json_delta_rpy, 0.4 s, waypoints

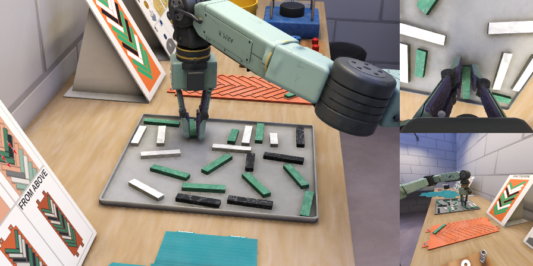R 738 28 27, 0 0 -100, 97 25 0, 14. Base. Camera 564 1111 586, 13 -88 -46, -99 -15 1

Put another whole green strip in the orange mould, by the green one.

{"arm": {"position": {"x": -15.1, "y": -28.4, "z": 23.5}, "rotation": {"roll": -0.1, "pitch": 0.6, "yaw": -13.1}, "grip": 0.00}}
